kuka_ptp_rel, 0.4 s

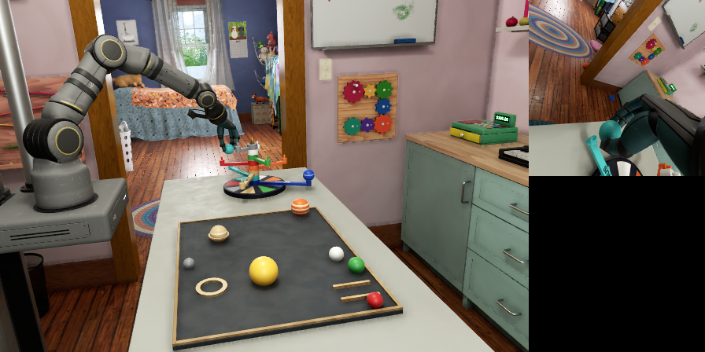R joints -52 37 -21 88 -139 -25 142, 494 355 111, 0 0 -100, 72 70 0, 28, tips 13 19 104, 17 59 105, 3 59 105. Torso joints 558. Base. Camera 403 -1028 421, 14 95 -29, 99 -17 -5

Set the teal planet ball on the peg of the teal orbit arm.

PTP_REL {A1 -0.58, A2 0.54, A3 -0.59, A4 0.17, A5 0.90, A6 0.61, A7 -0.33}
GRIP(13.1)
